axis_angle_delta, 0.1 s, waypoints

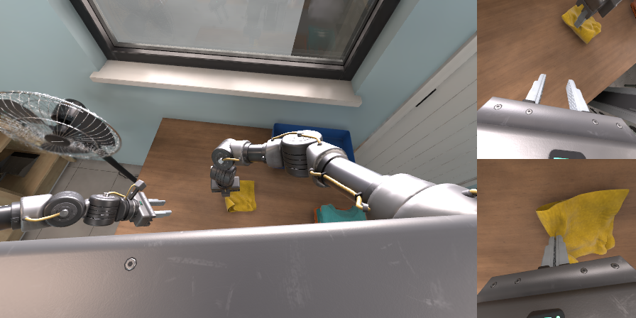R 392 32 46, 0 0 -100, 0 -100 0, 2. L 311 259 146, 21 -52 -83, -80 -58 16, 41. Base. Camera 115 -3 854, 48 -3 -88, -6 -100 0

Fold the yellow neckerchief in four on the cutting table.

right position: 0.1 -0.4 0.9; rotation: -0.06 0.29 0.96 0.5; gripper: 0.1
left position: 0.0 0.0 0.0; rotation: 0.34 0.31 0.89 0.8
